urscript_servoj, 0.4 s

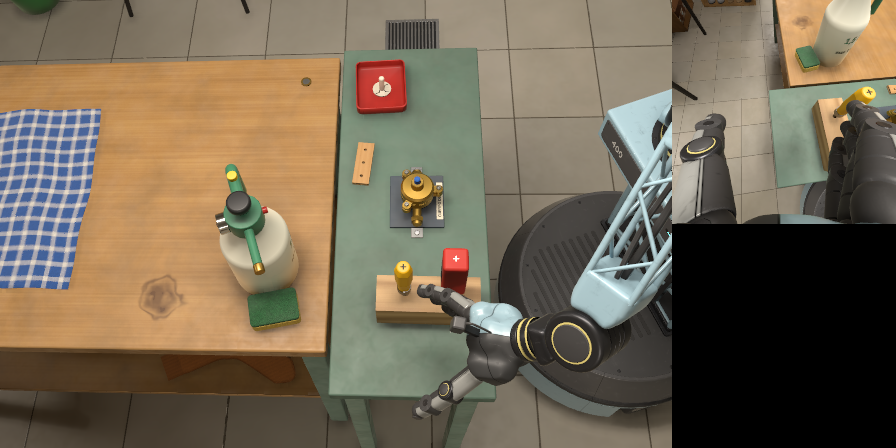R joints -32 19 3 127 105 -41 38, 633 193 209, 60 -34 -73, -50 -87 0, 152, tips 0 -93 176, 30 91 178, 0 91 178, -30 88 181. Torso joints 468. Camera 786 477 1315, -6 -44 -89, -95 31 -9
servoj([-0.5650, 0.3332, 0.0556, 2.2085, 1.8271, -0.7193, 0.6635])
rq_move(0)
set_thumb([0.000, -0.093, 0.176])
set_index([0.030, 0.091, 0.178])
set_middle([0.000, 0.091, 0.178])
set_ring([-0.030, 0.088, 0.181])
set_torso([0.468])

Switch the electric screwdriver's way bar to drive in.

servoj([-0.5809, 0.5116, 0.0894, 2.0915, 2.0301, -0.8069, 0.7798])
set_middle([0.000, 0.090, 0.179])
set_ring([-0.030, 0.094, 0.177])
